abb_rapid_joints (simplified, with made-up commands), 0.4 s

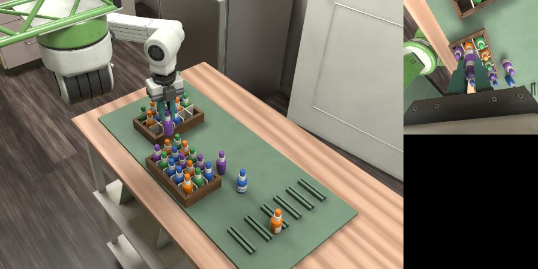R joints -80 82 96 139 -80 -92 43, 572 58 211, 0 0 -100, 98 -22 0, 18. Torso joints 605. Base. Camera 63 -747 992, 46 58 -67, 78 -62 0
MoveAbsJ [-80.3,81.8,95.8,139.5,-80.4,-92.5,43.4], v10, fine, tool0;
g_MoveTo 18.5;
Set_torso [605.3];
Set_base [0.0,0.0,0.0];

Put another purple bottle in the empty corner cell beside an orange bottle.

MoveAbsJ [-92.8,84.8,96.9,129.0,-81.4,-88.0,91.3], v300, fine, tool0;
g_MoveTo 0.4;
Set_base [-0.1,0.1,0.0];
